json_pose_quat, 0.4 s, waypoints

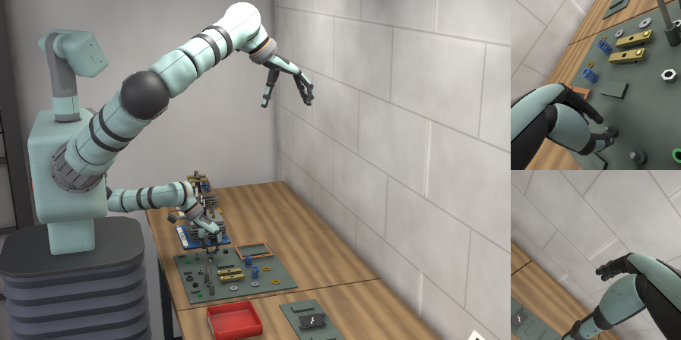R 484 -284 1464, 0 0 -100, 100 0 0, 81, tips 13 -10 103, 18 89 104, 3 90 105. L 366 165 916, 0 0 -100, -88 47 0, 9, tips 12 -24 104, 13 -54 105, 5 -36 62. Base. Camera 85 -1639 1756, 22 93 -30, 97 -24 -3
{"right": {"position": [0.484, -0.284, 1.464], "rotation": [0.000, -0.707, -0.707, -0.001], "gripper": 0.081, "thumb": [0.013, -0.010, 0.103], "index": [0.018, 0.089, 0.104], "middle": [0.003, 0.090, 0.105]}, "left": {"position": [0.366, 0.165, 0.916], "rotation": [0.000, -0.513, 0.858, 0.000], "gripper": 0.009, "thumb": [0.012, -0.024, 0.104], "index": [0.013, -0.054, 0.105], "middle": [0.005, -0.036, 0.062]}, "base": [0.000, 0.000, 0.000]}

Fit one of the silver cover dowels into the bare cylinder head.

{"right": {"rotation": [0.001, -0.707, -0.707, 0.000]}, "left": {"position": [0.366, 0.166, 0.909], "gripper": 0.008, "thumb": [0.012, -0.025, 0.104], "index": [0.013, -0.053, 0.105], "middle": [0.005, -0.037, 0.062]}}
